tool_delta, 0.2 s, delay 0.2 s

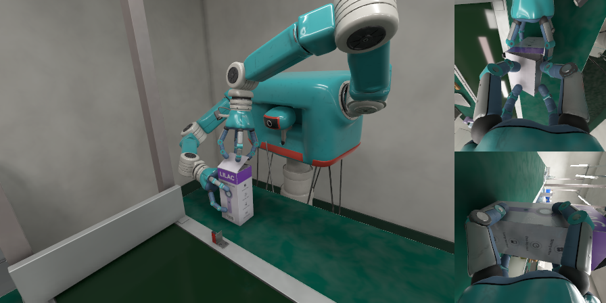R -7 359 605, 71 21 -67, -38 -69 -62, 90, tips 0 -51 123, 51 0 123, 0 53 123, -53 0 123. L 11 239 610, -14 98 -15, -4 14 99, 45, tips 0 30 123, 29 0 123, 0 -29 123, -30 0 123. Base. Camera 435, -3 35 94, 100 7 0

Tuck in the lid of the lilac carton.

R500500500500500500485t500511499i486495499m498487500r517495499 L503497506498498500501t500501500i500500500m500500500 B500500500
